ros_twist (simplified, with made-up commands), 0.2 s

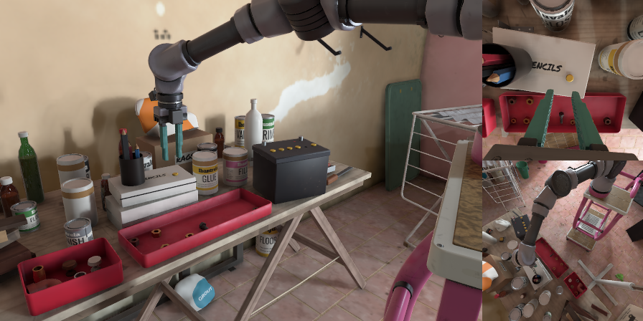R 1001 -223 177, 4 -2 -100, -36 -93 0, 30. Camera 325 487 502, 50 -80 -34, -84 -54 0

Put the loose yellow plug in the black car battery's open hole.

twist: {linear: {x: 0.034, y: -0.070, z: -0.067}, angular: {x: 0.04, y: 0.15, z: 0.03}}
gripper: {position: 0.030}
